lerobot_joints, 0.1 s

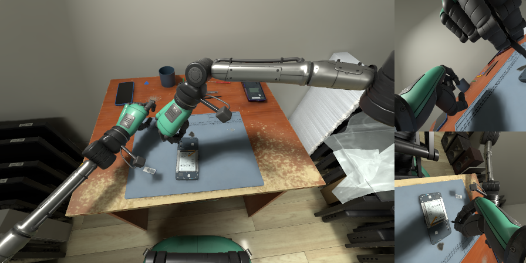R joints 96 22 -100 94 107 -58 -67, 438 61 844, 25 -2 -97, -59 79 -17, 0, tips 15 36 125, 21 48 123, 4 52 123, -9 33 67, -19 34 62. L joints 4 39 -20 110 -20 -3 45, 555 162 822, 74 -24 -63, -53 37 -76, 11, tips 17 -29 106, 18 -65 108, 7 -44 74, -10 -40 66, -21 -39 60. Torso joints 216. Base. Head 0 44. Camera 148 0 1257, 60 0 -80, 0 -100 0
{"right_j1.pos": 96.3, "right_j2.pos": 22.3, "right_j3.pos": -99.5, "right_j4.pos": 93.8, "right_j5.pos": 106.9, "right_j6.pos": -57.5, "right_j7.pos": -67.1, "right_grip.pos": 0, "right_thumb_x.pos": 14.9, "right_thumb_y.pos": 35.7, "right_thumb_z.pos": 124.7, "right_index_x.pos": 20.9, "right_index_y.pos": 48.3, "right_index_z.pos": 122.5, "right_middle_x.pos": 4.2, "right_middle_y.pos": 51.6, "right_middle_z.pos": 122.8, "right_ring_x.pos": -8.7, "right_ring_y.pos": 32.8, "right_ring_z.pos": 67.2, "right_little_x.pos": -19.5, "right_little_y.pos": 33.8, "right_little_z.pos": 62.2, "left_j1.pos": 4.2, "left_j2.pos": 38.8, "left_j3.pos": -19.7, "left_j4.pos": 109.7, "left_j5.pos": -19.6, "left_j6.pos": -3.4, "left_j7.pos": 45.5, "left_grip.pos": 11, "left_thumb_x.pos": 17.4, "left_thumb_y.pos": -28.6, "left_thumb_z.pos": 106.3, "left_index_x.pos": 17.8, "left_index_y.pos": -64.8, "left_index_z.pos": 107.8, "left_middle_x.pos": 6.5, "left_middle_y.pos": -43.6, "left_middle_z.pos": 74.0, "left_ring_x.pos": -9.6, "left_ring_y.pos": -40.0, "left_ring_z.pos": 65.9, "left_little_x.pos": -20.9, "left_little_y.pos": -39.2, "left_little_z.pos": 59.7, "t1.pos": 216.3, "forward.pos": 0.0, "left.pos": 0.0, "turn_left.pos": 0.0, "pan.pos": 0.1, "tilt.pos": 43.9}

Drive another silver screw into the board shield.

{"right_j1.pos": 96.4, "right_j2.pos": 22.3, "right_j3.pos": -99.4, "right_j4.pos": 93.8, "right_j5.pos": 107.0, "right_j6.pos": -57.8, "right_j7.pos": -67.1, "right_grip.pos": 0, "right_thumb_x.pos": 14.9, "right_thumb_y.pos": 40.7, "right_thumb_z.pos": 123.5, "right_index_x.pos": 20.9, "right_index_y.pos": 47.5, "right_index_z.pos": 121.7, "right_middle_x.pos": 4.4, "right_middle_y.pos": 50.0, "right_middle_z.pos": 122.5, "right_ring_x.pos": -8.8, "right_ring_y.pos": 32.0, "right_ring_z.pos": 67.8, "right_little_x.pos": -19.0, "right_little_y.pos": 33.4, "right_little_z.pos": 62.5, "left_j1.pos": 4.2, "left_j2.pos": 38.8, "left_j3.pos": -19.7, "left_j4.pos": 109.6, "left_j5.pos": -19.6, "left_j6.pos": -3.4, "left_j7.pos": 45.5, "left_grip.pos": 12, "left_thumb_x.pos": 17.3, "left_thumb_y.pos": -28.0, "left_thumb_z.pos": 106.5, "left_index_x.pos": 18.0, "left_index_y.pos": -64.7, "left_index_z.pos": 107.8, "left_middle_x.pos": 6.5, "left_middle_y.pos": -43.7, "left_middle_z.pos": 74.2, "left_ring_x.pos": -9.6, "left_ring_y.pos": -40.0, "left_ring_z.pos": 65.8, "left_little_x.pos": -20.6, "left_little_y.pos": -39.3, "left_little_z.pos": 59.8, "t1.pos": 216.3, "forward.pos": 0.0, "left.pos": 0.1, "turn_left.pos": 0.0, "pan.pos": 0.2, "tilt.pos": 43.9}
